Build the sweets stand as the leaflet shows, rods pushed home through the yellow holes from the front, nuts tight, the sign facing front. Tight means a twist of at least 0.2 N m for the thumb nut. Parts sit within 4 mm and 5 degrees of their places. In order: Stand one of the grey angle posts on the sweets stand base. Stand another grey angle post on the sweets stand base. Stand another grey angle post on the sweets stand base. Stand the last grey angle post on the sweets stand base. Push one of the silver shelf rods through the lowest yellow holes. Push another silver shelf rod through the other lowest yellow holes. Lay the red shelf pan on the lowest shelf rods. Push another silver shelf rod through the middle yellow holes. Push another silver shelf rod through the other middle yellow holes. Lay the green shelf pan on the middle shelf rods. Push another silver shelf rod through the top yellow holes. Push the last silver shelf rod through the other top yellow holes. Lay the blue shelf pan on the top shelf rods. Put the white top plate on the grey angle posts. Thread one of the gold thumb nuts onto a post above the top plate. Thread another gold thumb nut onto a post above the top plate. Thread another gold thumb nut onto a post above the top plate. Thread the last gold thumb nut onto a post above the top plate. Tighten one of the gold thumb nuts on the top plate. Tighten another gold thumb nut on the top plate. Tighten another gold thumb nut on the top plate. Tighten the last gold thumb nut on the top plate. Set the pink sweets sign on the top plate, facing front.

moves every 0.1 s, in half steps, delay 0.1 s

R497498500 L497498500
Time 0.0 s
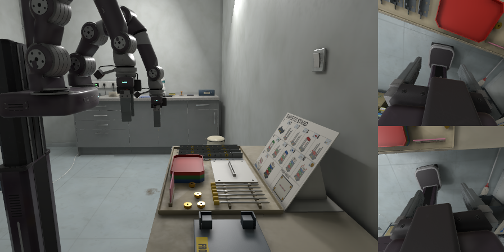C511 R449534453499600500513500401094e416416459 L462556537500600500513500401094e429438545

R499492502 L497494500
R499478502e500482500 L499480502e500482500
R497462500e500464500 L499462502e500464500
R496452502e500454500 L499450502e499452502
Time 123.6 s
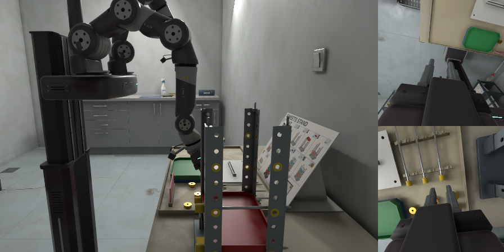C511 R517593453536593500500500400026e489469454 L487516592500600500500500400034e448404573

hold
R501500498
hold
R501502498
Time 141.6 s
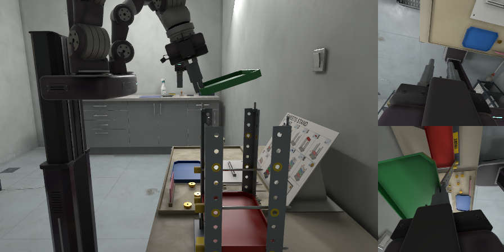C511 R507511405535594501406535500002e448410438 L487516592500600500500500400034e448404573

R515514369496502473500
R510510391497502479500
R508506418498500483500
R504502454
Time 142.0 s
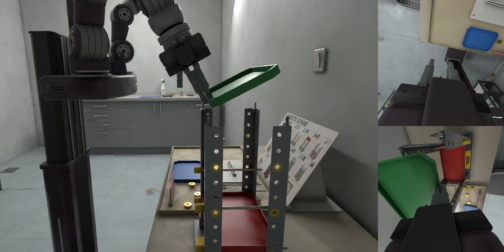C511 R510515382548588501412548500002e449419424 L487516592500600500500500400034e448404573

R500498484497502495500
R498496499
hold
hold
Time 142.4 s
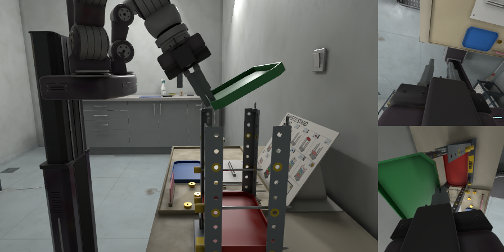C511 R510515380550587499413550500002e449420423 L487516592500600500500500400034e448404573

hold
R497520500501500498500
R499542502
R497554503501500498500
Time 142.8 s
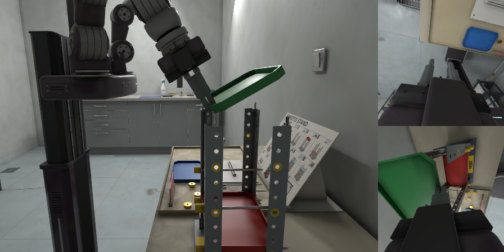C511 R510519380550587500413550501002e450422421 L487516592500600500500500400034e448404573

R496550502501500498500
R489550501
R483548502
R486542501
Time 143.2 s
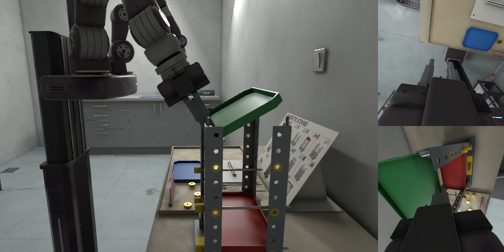C511 R508531380550587501413550501002e452429418 L487516592500600500500500400034e448404573

R492534501499500502500
R496524502501500511500
R497516503502500520500
R497506500500500516500
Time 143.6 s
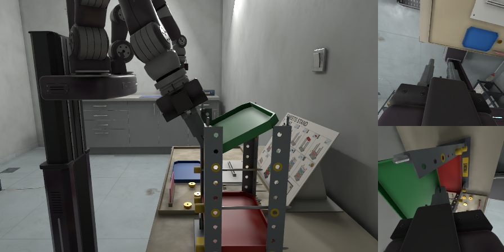C511 R508537380543590501410543501002e455432416 L487516592500600500500500400034e448404573

hold
hold
hold
hold
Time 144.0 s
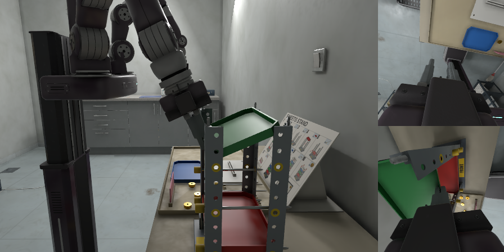C511 R507537380541591501409541501002e456432416 L487516592500600500500500400034e448404573

R497498503
R499496504
R499496504
hold
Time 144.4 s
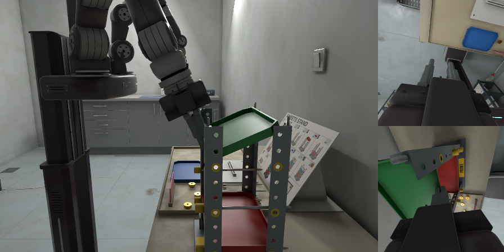C511 R508537380541591501409541501002e456432416 L487516592500600500500500400034e448404573

hold
hold
R497510503500500513500
R497524503499500526500
R499528502500500528500
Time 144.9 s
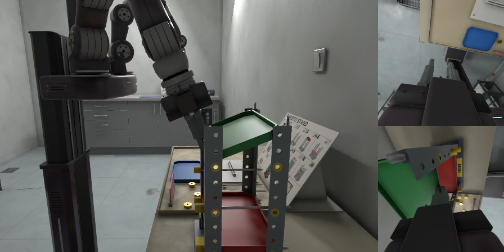C511 R507540381532595501405532501002e459433415 L487516592500600500500500400034e448404573

R498522499499500523500
R497518500499500520500
R493518502501500521500
R495520503499500523500
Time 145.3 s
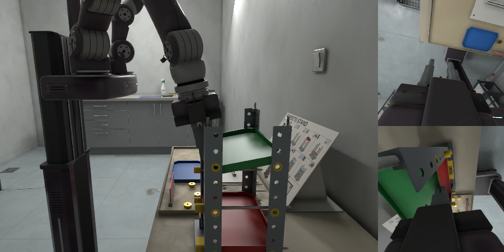C511 R507545380515599501401515501002e465437414 L487516592500600500500500400034e448404573

R496522502498500522500
R499532502499500517500
R499544502500500513500
R499550502
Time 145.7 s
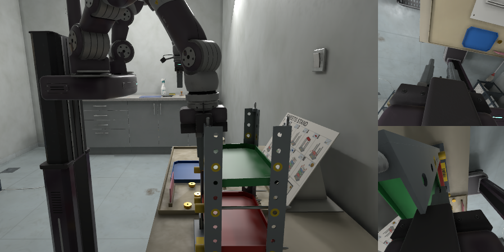C511 R507553380501600501400501501002e471445414 L487516592500600500500500400034e448404573

R499548502
R496536502
R496522502
R499508502
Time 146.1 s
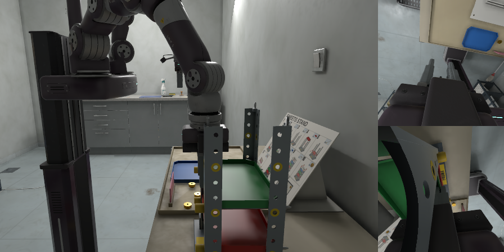C511 R507561380500600501400500501002e473452412 L487516592500600500500500400034e448404573

hold
hold
hold
R497498503500500500514
hold
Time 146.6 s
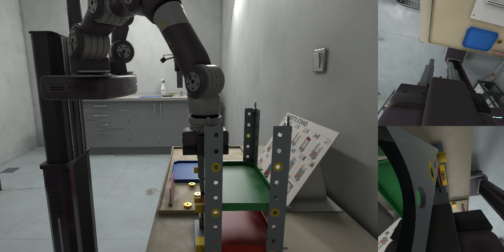C511 R507562380500600501400500501002e473452412 L487516592500600500500500400034e448404573

hold
R497496500
R494484501
R486462501
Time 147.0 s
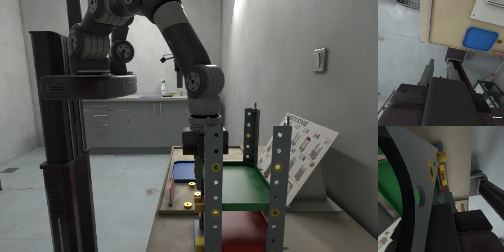C511 R507561380500600501400500501016e472451413 L487516592500600500500500400034e448404573

R460454501
R423466501
R398482504500498500510
R390490510500494500500
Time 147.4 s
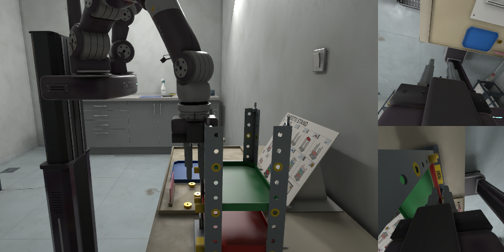C511 R496554381501600501400501500017e464441412 L487516592499600500500500400034e448404573

R407498537499480502500
R438510581497456500500
R464520615496438499500
R478524633493430499500
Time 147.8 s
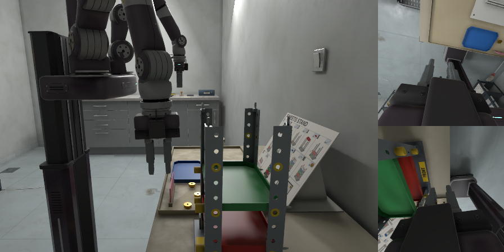C511 R480555392502600499402502478026e460434417 L487515592500600500500500400034e448404573

R488528636491428498500
R501538633491426492500
R517548626489428488500
R532558621487432484500
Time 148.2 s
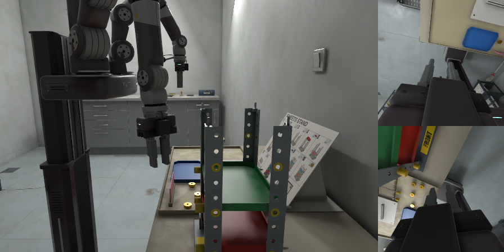C511 R479562419507600494427502432026e468437431 L487516592500600500500500400034e448404573

R543564617488434480500
R552564616489434478500
R563564612492440478500
R577562601497450479500
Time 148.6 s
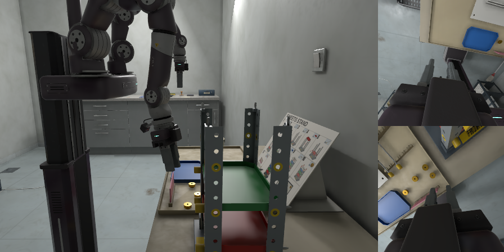C511 R489576443523597492467500406026e480452450 L487516592500600500500500400034e448404573

R590560588498460483500
R601556576500470487500
R598548563502478491500
R581538549501484493500
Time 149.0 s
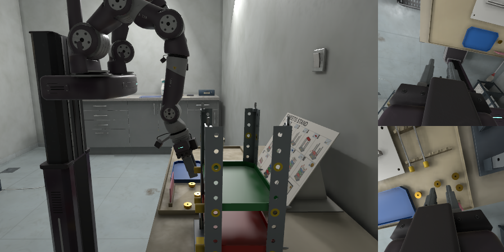C511 R508588461534594498493500400026e486466464 L487516592500600500500500400034e448404573

R554524532499490494500
R524510515
hold
R498498499501500498500
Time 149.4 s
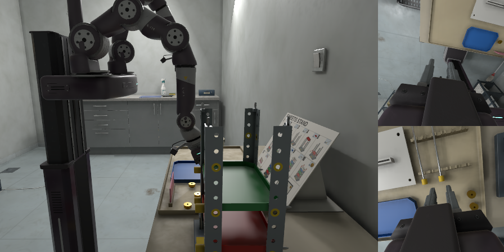C511 R517593467536593499499499400026e488470467 L487516592500600500500500400034e448404573

hold
hold
hold
hold
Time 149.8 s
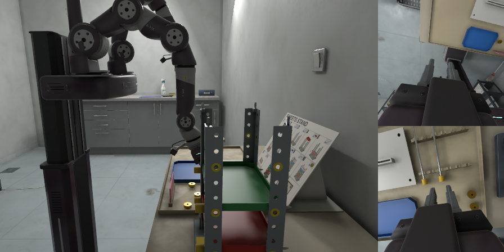C511 R517593466537593500499500400026e487470467 L487516592500600500500500400034e448404573

hold
R500500497
R501500496
hold
hold
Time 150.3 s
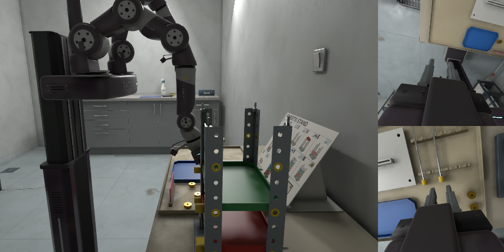C511 R518593466537593500499500400026e488470466 L487516592500600500500500400034e448404573

hold
R507522498
R517544496
R519550495
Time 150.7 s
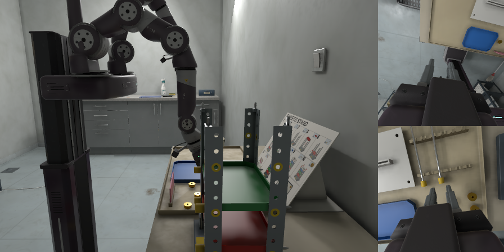C511 R519598466537593500499500400026e488475466 L487516592500600500500500400034e448404573

R518542497
R511534496
R507526498
R503514500
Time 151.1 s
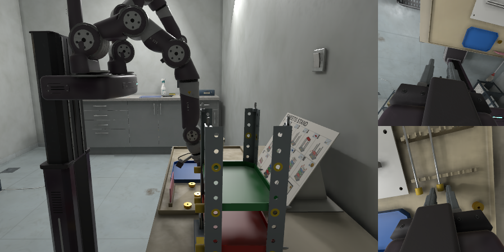C511 R523606465537593500499500400026e488484465 L487516592500600500500500400034e448404573

hold
hold
R498498499500500500474
hold
hold
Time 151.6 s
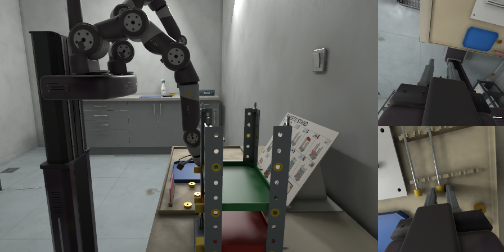C511 R523607465537593500499500400017e488485465 L487516592500600500500500400034e448404573

hold
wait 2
R493474499
R488448498
R478424498
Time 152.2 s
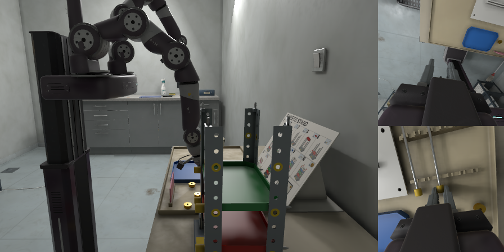C511 R522603465537593500499500400017e489479465 L487516592499600500500500400034e448404573

R468412494
R452408483
R435414469
R422422456
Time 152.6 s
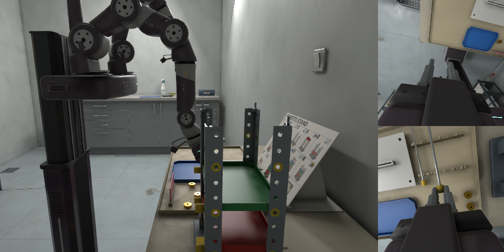C511 R515585463537593500500500400017e485460462 L487516592499600500500500400034e448404573

R414428447
R411430444
R408430444
R408430444
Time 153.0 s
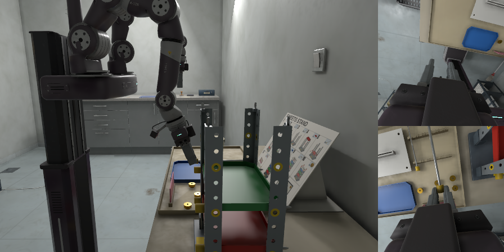C511 R497570453537593500500500400017e476445451 L487516592499600500500500400034e448404573

R408432444
R408432444
R408432444
R408430444
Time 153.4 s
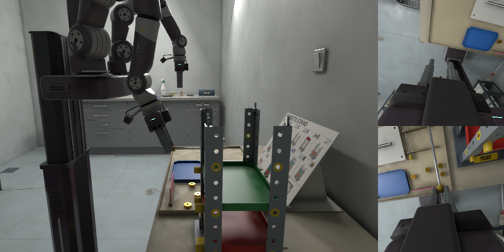C511 R478555442537593501500501400017e460431436 L487516592499600500500500400034e448405573

R408430444499500502500
R410432443
R413436438
R434450419
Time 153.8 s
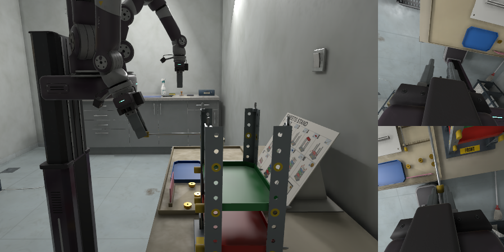C511 R460540430538593501500501400017e437416426 L487516592500600500500500400034e448405573

R460468399
R484486382
R497494372
R504498370
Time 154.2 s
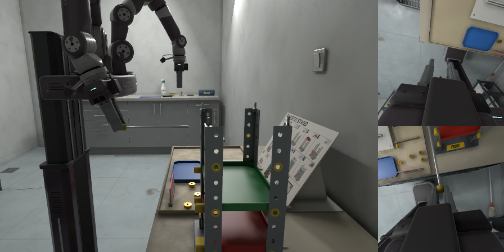C511 R453535409538593501500501400017e429412415 L487516592500600500500500400034e448404573

R504498373497502500500
R504496373
R503494378
R502496392497500500500
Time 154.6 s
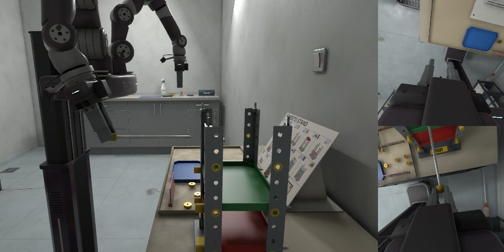C511 R454535383537593501500501400017e428417406 L487516592500600500500500400034e448404573

R502496413
R501496452
R500496484
hold
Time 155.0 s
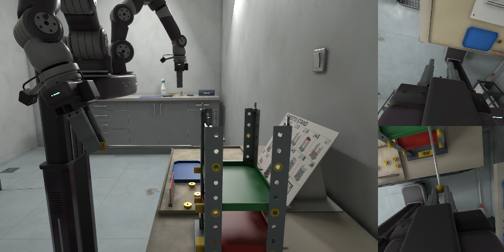C511 R454535368537593501500501400017e428421402 L487516592500600500500500400034e448404573

hold
R499498502
hold
R501502498
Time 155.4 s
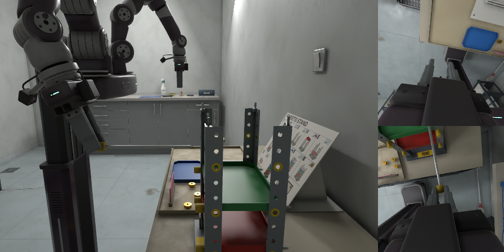C511 R454534368537593500500500400017e428421402 L487516592500600500500500400034e448404573

R507518488
R514534477
R518532478
R520520485
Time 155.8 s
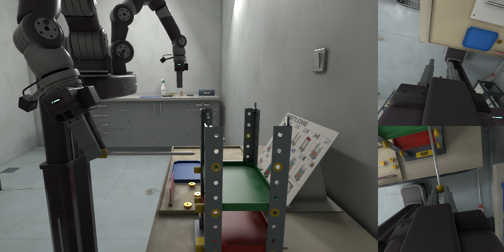C511 R456540365537593501500501400017e430426398 L487516592500600500500500400034e448404573

R519508495
R520500501
R520498504
R519498503
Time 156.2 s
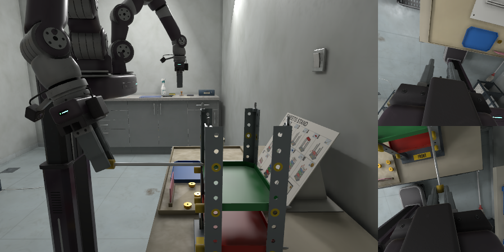C511 R460542363537593500500500400017e433428398 L487516592500600500500500400034e448404573

R512498502
hold
hold
hold
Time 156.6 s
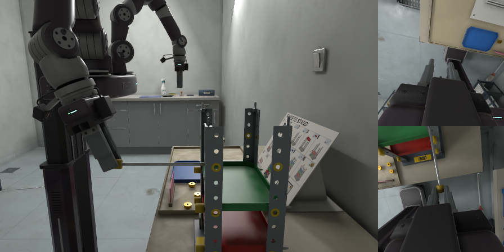C511 R463542363537593500500500400017e434428398 L487516592500600500500500400034e448404573

hold
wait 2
R499496504
hold
hold
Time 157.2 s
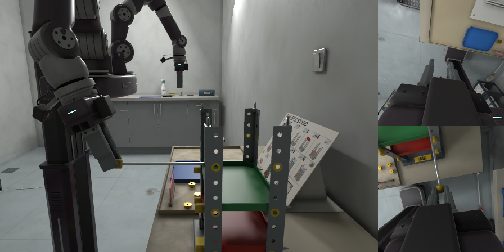C511 R463541363537593500500500400017e433428398 L487516592500600500500500400034e448404573

hold
R527498502
R558498502
R581498503
R590498502
